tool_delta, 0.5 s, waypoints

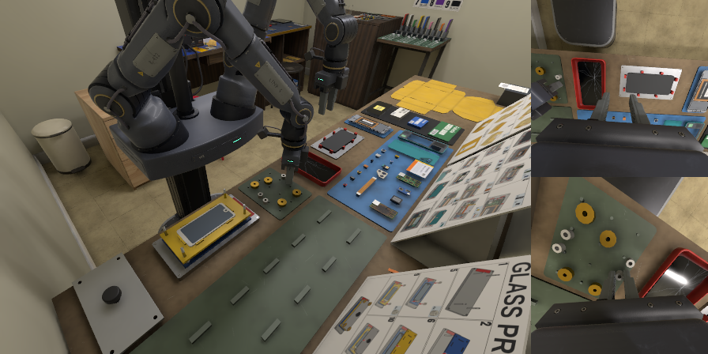R 81 507 584, 0 100 0, 18 0 98, 14. L 202 362 764, 0 100 0, 72 0 69, 35. Base. Camera 533, 1 65 76, 100 -1 0

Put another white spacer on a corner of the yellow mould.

R524459436500500500495 L500500500500500500500
